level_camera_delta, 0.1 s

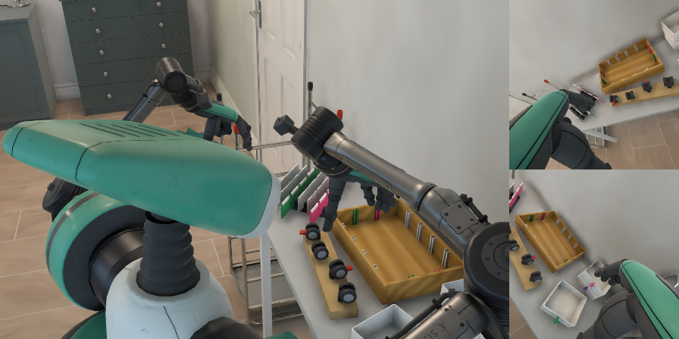R 155 532 783, 0 100 0, 80 0 61, 96, tips 15 -12 123, 21 106 124, 4 106 125, -13 107 122, -28 104 102. L -84 536 1046, -2 100 0, -84 -1 -55, 96, tips 15 12 123, 23 -106 124, 6 -106 125, -10 -40 68, -21 -38 60. Base. Camera 927, -2 49 87, 100 3 0

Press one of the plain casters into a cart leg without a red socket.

R500500500 L513513496499518503500t500500500i500500500m500500500r500500499l500499499
